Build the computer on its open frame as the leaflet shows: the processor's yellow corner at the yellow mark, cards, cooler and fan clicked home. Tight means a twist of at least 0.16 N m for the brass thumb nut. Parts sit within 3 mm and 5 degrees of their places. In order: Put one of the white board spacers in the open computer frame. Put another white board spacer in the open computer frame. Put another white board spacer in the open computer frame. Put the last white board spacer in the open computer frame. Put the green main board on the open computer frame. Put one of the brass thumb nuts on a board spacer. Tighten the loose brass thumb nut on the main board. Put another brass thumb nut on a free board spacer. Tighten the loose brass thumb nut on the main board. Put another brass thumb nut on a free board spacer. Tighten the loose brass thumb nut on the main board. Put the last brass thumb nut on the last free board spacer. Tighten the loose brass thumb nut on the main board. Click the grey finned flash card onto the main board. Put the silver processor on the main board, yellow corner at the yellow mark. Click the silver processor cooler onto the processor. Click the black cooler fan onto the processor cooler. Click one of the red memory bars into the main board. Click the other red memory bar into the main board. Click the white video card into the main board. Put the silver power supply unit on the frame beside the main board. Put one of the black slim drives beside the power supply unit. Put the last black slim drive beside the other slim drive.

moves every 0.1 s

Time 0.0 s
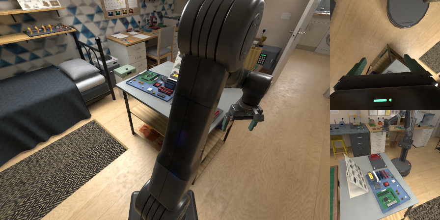C541 R580626361500600500400500497110e520515313

R499499499
R493500502
R483500506500499500500
R471500510500498500500
R461500514500497500500
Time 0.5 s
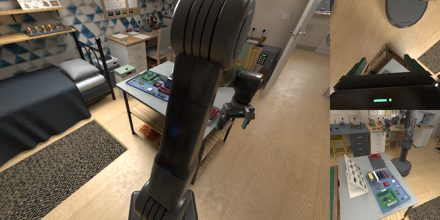C541 R571626365500600500400500495110e517515313

R452500517500497500500
R445501520500496500500
R441501522501496500500
R440501522501496500500
R440501522500496501500
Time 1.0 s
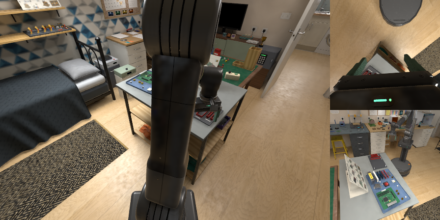C541 R541627376501600500401501488110e506513311

R440501522500496501500
R440501523500496501500
R440501523501496501500
R440501522501496501500
R441501522500496501500
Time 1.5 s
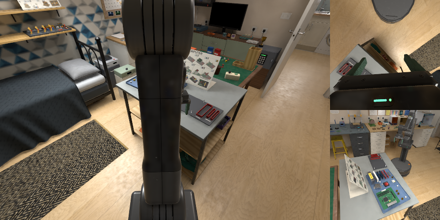C541 R512628387501600500402501481110e497513315

R446502520500497501500
R452501518501497501500
R462501514
R472500511500498501500
R483500507
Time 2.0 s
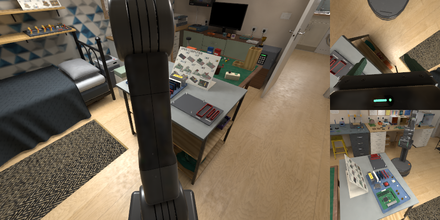C541 R488628397500600500403500476110e490516321

hold
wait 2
R500499499
hold
R500499498
hold
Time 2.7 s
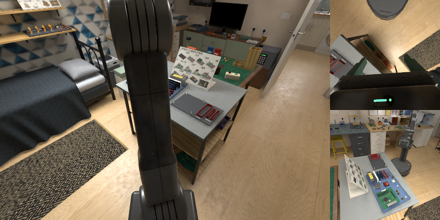C541 R487628397500600500403500476110e489516322

R500499499
hold
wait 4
B501501499
B506503498
B512507496
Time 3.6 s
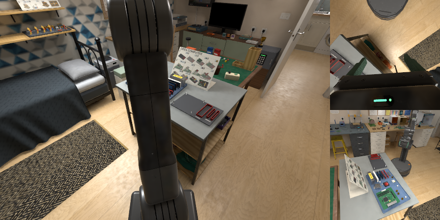C541 R487628397500600500403500476110e489516322

B518511493
B524515491
B530518489
B536520486
B541523484
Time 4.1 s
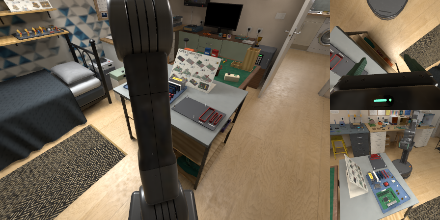C541 R487628397500600500403500476110e489516322

B545526483
B549529481
B553531480
B556532479
B559533478
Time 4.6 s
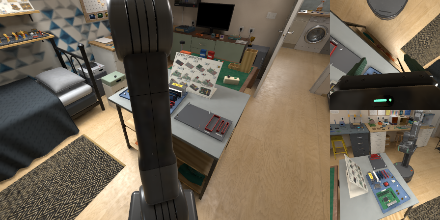C541 R487628397500600500403500476110e491516319

B561534477
B562535476
B562536476
B562536477
B561535477
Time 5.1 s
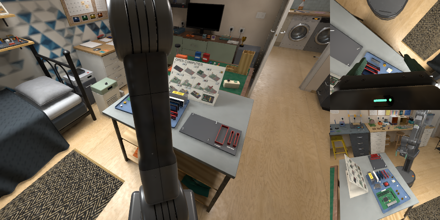C541 R487628397500600500403500476110e491516318

B560534477
R501499499 B558532478
B555531479
B551530480
B547528482
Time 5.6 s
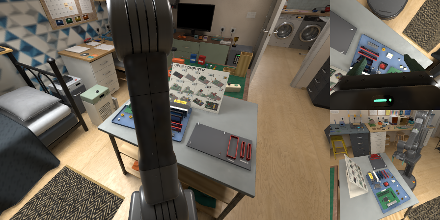C541 R487628397500600500403500476110e490516319

B543525484
B539522486
B533519487
B528516489
B522513492
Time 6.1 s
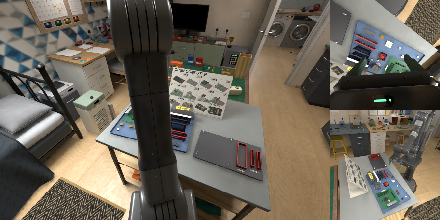C541 R487628397500600500403500476110e490516320

B516509494
B509506496
hold
hold
hold
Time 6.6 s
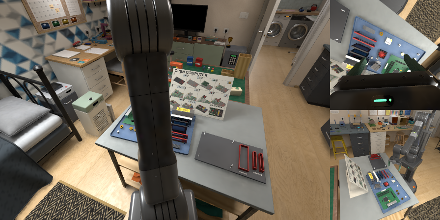C541 R487628397500600500403500476110e489516321

hold
hold
hold
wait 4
R496508499500500500460
R491518499500500500460
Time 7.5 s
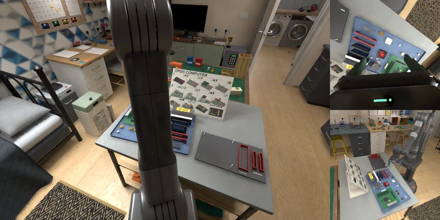C541 R486630397500600500403500476110e488516322

R485528499500500500460
R481536499
R477543498
R475548498500500500460
R474551498500500500460
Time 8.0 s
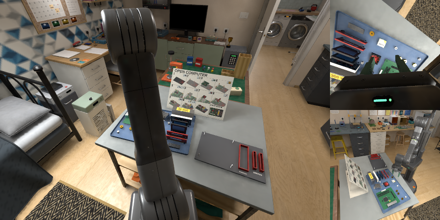C541 R475651397500600499403500476050e480523335

R474550499501500500477
R477544499
R481536498
R486527498
R490519499
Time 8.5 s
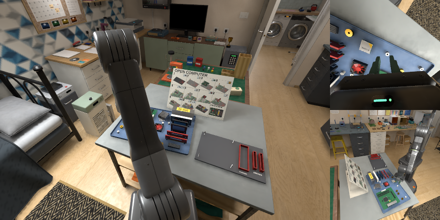C541 R464673396501600500403501476027e468535349

R495510499
hold
hold
hold
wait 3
R501499500
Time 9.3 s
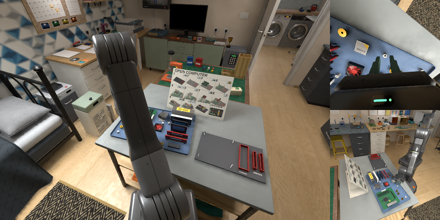C541 R462676396500600500403500476027e466537350

hold
hold
hold
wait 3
R500509499
R500518499
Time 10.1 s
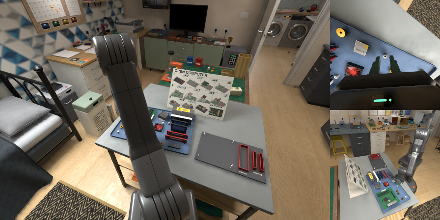C541 R462679396500600500403500476027e466538351

R501519499
R501513499
R501506498
R500501499
hold
hold
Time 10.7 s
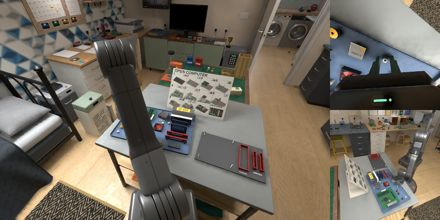C541 R462684396500600500403500476027e464542355

R501500499500501501474
hold
R501499499500500500500
hold
hold
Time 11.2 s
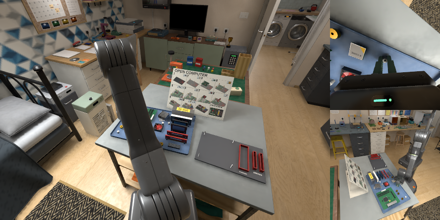C541 R462684396500600500403500477012e464542355

hold
R500488500
R502476499
R509466496
R519463492
